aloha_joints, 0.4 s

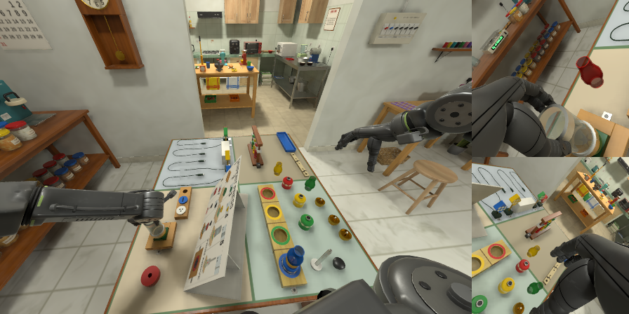R joints 71 121 -54 126 103 -63 11, 331 -453 405, 0 0 -100, 100 0 0, 81, tips 13 -10 103, 18 89 104, 3 90 105, -11 90 102, -24 88 86. L joints 102 24 -134 107 58 -74 141, 510 159 139, 2 -2 -100, -70 -72 0, 40, tips 13 -12 105, 21 -65 105, 4 -65 105, -8 -36 47, -18 -35 43. Torso joints 805. Base. Camera 132 -31 685, 72 -27 -65, -35 -94 0
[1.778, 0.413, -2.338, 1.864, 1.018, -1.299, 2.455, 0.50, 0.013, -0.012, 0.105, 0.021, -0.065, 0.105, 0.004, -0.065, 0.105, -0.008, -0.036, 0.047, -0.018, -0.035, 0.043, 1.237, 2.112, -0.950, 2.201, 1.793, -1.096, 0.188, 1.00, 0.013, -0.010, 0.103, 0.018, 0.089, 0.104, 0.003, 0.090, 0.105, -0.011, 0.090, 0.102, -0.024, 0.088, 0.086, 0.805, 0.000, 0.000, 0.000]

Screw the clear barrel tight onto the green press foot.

[1.751, 0.405, -2.342, 1.846, 0.999, -1.292, 2.465, 0.32, 0.016, -0.043, 0.096, 0.018, -0.048, 0.102, 0.004, -0.051, 0.100, -0.008, -0.036, 0.046, -0.018, -0.035, 0.043, 1.236, 2.110, -0.949, 2.200, 1.792, -1.096, 0.189, 1.00, 0.013, -0.010, 0.103, 0.018, 0.089, 0.104, 0.003, 0.090, 0.105, -0.011, 0.090, 0.102, -0.024, 0.088, 0.086, 0.805, 0.000, 0.000, 0.000]
